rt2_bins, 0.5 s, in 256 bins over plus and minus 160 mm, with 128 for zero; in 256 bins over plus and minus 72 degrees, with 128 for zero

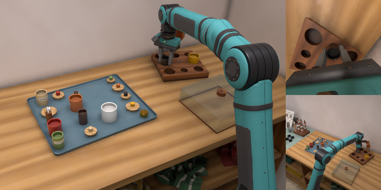R 855 159 50, 0 0 -100, 62 78 0, 39. Base. Camera -353 460 748, 80 -13 -59, -13 -99 4

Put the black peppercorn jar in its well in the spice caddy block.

0 128 128 128 128 128 128 130 128 128 128
